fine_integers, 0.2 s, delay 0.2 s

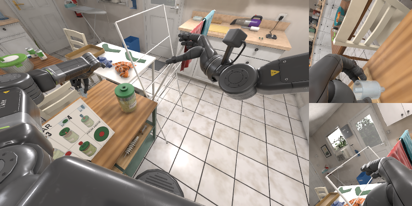R 452 68 531, 25 93 -27, 93 -15 33, 96, tips 15 -12 123, 21 106 124, 4 106 125, -13 107 122, -28 104 102. L 414 609 215, -44 6 -90, -13 -99 0, 30, tips 15 -24 124, 24 -69 125, 6 -70 125, -10 -42 56, -22 -42 51. Base. Camera 65 25 702, 61 19 -77, 29 -96 0
45195,6767,53053,-14460,-15768,-14339,9600,1493,-1201,12307,2112,10563,12425,394,10632,12533,-1255,10667,12163,-2815,10435,10223,41418,60866,21469,-30223,1998,7095,3036,1546,-2413,12388,2433,-6892,12475,633,-7006,12485,-1021,-4225,5617,-2189,-4157,5106,0,0,0

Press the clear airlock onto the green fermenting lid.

45197,6757,53046,-14451,-15766,-14348,9600,1492,-1200,12307,2112,10562,12425,393,10631,12533,-1256,10666,12164,-2816,10434,10224,47443,54032,26473,-28985,6612,6620,1578,1831,-4815,11682,2273,-5755,12165,599,-5802,12085,-1047,-4207,5572,-2147,-4156,5119,-1,14,-2
